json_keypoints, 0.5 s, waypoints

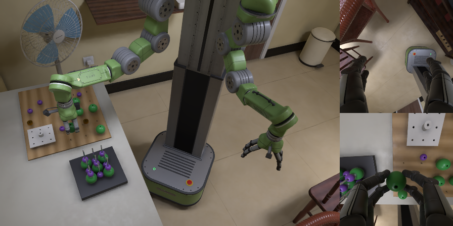R 507 -399 954, 1 0 -100, -68 -73 0, 24, tips 19 -20 146, 18 20 145, -18 20 146, -18 -20 145. L 333 410 988, 0 0 -100, 0 -100 0, 126, tips 18 74 147, 18 -74 147, -18 -74 147, -18 74 147. Base. Camera 1145 231 1993, -65 -19 -74, -37 93 8
{"right": {"points": [505.5, -398.2, 1073.8, 522.0, -382.4, 953.9, 491.9, -414.9, 953.7], "thumb": [19.0, -20.0, 146.0], "index": [18.4, 20.2, 145.4], "middle": [-18.4, 19.8, 145.6], "ring": [-18.4, -20.5, 145.3]}, "left": {"points": [333.6, 410.0, 1107.6, 333.3, 337.2, 987.4, 333.4, 483.3, 987.7], "thumb": [18.4, 74.0, 146.6], "index": [18.4, -74.1, 146.5], "middle": [-18.4, -74.1, 146.5], "ring": [-18.4, 74.1, 146.5]}, "base": [0.0, 0.0, 0.000]}

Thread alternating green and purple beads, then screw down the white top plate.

{"right": {"points": [543.0, -279.4, 1131.2, 552.9, -268.4, 1011.2, 533.3, -290.4, 1011.2], "thumb": [18.4, -9.6, 142.5], "index": [18.4, 4.9, 140.3], "middle": [-18.4, 4.2, 140.4], "ring": [-18.4, -5.0, 140.1]}, "left": {"points": [333.7, 410.8, 1107.3, 333.5, 337.9, 987.2, 333.7, 484.0, 987.3]}, "base": [0.0, 0.2, 0.000]}
